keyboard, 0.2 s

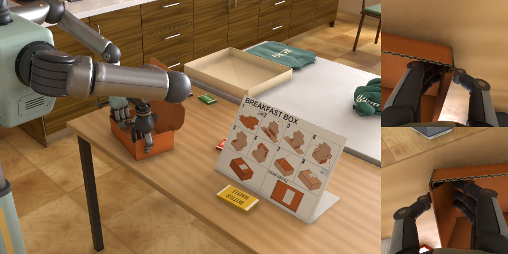R -181 961 1486, -4 100 7, -51 -8 85, 32, tips 0 -26 144, 23 24 146, 0 23 146, -23 24 146. L -303 976 1681, 4 100 -5, -61 6 79, 3, tips 0 13 141, 23 -5 147, 0 -8 146, -23 -11 144. Base. Camera 1011, 0 51 86, 100 0 0

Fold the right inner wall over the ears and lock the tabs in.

R> d1 f7 s1 k1 l1 x19 thumb 0 3 -1 index 0 -3 0 middle 0 -2 -1 ring 0 -2 0 L> x3
